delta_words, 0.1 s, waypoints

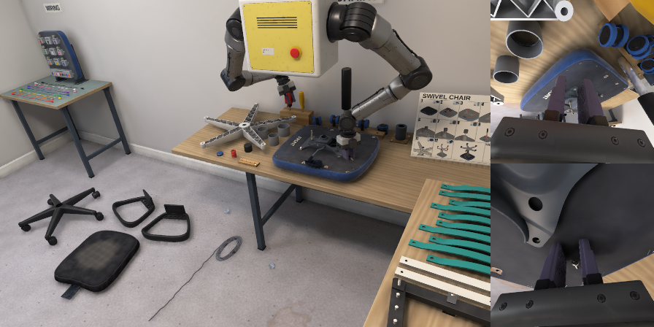R 356 926 1483, 2 100 -7, 96 0 28, 22. L 147 812 1935, 27 91 -30, 96 -29 -1, 20. Base. Camera 1640, -7 52 85, 99 14 0

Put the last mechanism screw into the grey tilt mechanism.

R right 3 up 1 away 1 tipaway 1 L right 1 up 1 B500500500
